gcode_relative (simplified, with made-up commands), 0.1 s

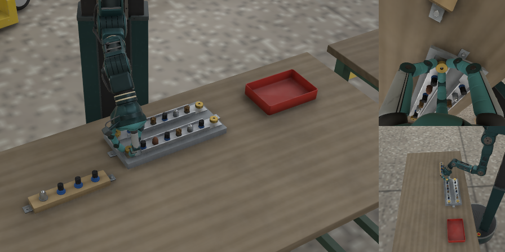R 409 46 43, 0 0 -100, -93 -36 0, 22, tips 0 -20 153, 16 9 153, -16 10 153. Base. Camera 1784 60 1229, -77 9 -63, 8 100 4

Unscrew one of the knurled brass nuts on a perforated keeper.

G91 G1 X0.0 Y0.0 Z0.0 A0.0 B0.0 C0.0 S4.1
M100 (thumb) 0.0 4.5 -2.5
M100 (index) -5.3 -3.1 -3.5
M100 (middle) 5.2 -2.6 -3.5
